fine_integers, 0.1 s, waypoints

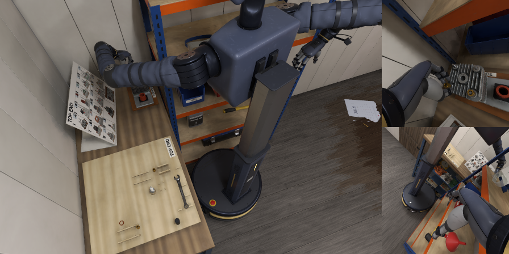R 18 -467 242, 0 0 -100, 13 99 0, 96, tips 15 -12 123, 21 106 124, 4 106 125, -13 107 122, -28 104 102. L 643 268 189, -1 1 -100, -41 91 1, 17, tips 17 -29 125, 25 -62 126, 6 -61 125, -10 -42 57, -22 -41 51. Base. Camera -430 559 1135, 47 -30 -83, -59 -81 -4
1752,-46695,24174,-2069,-31322,-64,9600,1497,-1198,12308,2110,10568,12423,396,10621,12529,-1253,10671,12162,-2811,10439,10221,64339,26810,18949,6642,-30609,-131,1722,1669,-2906,12463,2458,-6184,12585,586,-6072,12507,-995,-4202,5700,-2164,-4095,5127,0,0,0

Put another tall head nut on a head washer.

1708,-46620,24206,-2000,-31332,-67,9600,1493,-1193,12310,2112,10562,12425,393,10616,12531,-1256,10666,12164,-2812,10435,10223,64218,26713,19060,11215,-29259,-35,3332,1544,-2082,12405,2367,-6936,12590,585,-6946,12515,-998,-4126,6185,-2158,-3931,5684,-5,3,2
